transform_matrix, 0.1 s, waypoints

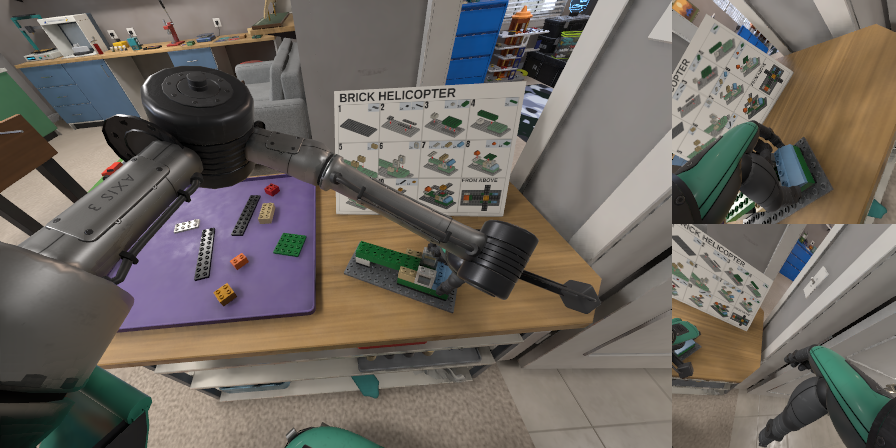R 388 -303 357, 0 0 -100, 100 -1 0, 96, tips 15 -12 123, 21 106 124, 4 106 125, -13 107 122, -28 104 102. L 480 -38 49, 3 19 -98, -100 8 -1, 38, tips 14 -11 124, 15 -82 125, 7 -45 63, -11 -43 56, -22 -42 51. Base. Camera 177 32 460, 63 30 -71, 36 -93 -8
right matrix: 0.011 1.000 -0.002 0.388 1.000 -0.011 0.004 -0.303 0.004 -0.002 -1.000 0.357; gripper: 0.096; thumb: 0.015 -0.012 0.123; index: 0.021 0.106 0.124; middle: 0.004 0.106 0.125; ring: -0.013 0.107 0.122; little: -0.028 0.104 0.102
left matrix: -0.077 -0.997 0.028 0.480 -0.979 0.081 0.185 -0.038 -0.187 -0.013 -0.982 0.049; gripper: 0.038; thumb: 0.014 -0.011 0.124; index: 0.015 -0.082 0.125; middle: 0.007 -0.045 0.063; ring: -0.011 -0.043 0.056; little: -0.022 -0.042 0.051
base: 0.000 0.000 0.000

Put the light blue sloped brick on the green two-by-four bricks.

right matrix: 0.001 1.000 0.000 0.390 1.000 -0.001 0.000 -0.303 0.000 0.000 -1.000 0.357
left matrix: -0.081 -0.997 0.019 0.479 -0.978 0.083 0.189 -0.036 -0.190 -0.003 -0.982 0.041; gripper: 0.023; thumb: 0.016 -0.021 0.123; index: 0.016 -0.072 0.124; middle: 0.007 -0.045 0.062; ring: -0.010 -0.043 0.056; little: -0.021 -0.041 0.051
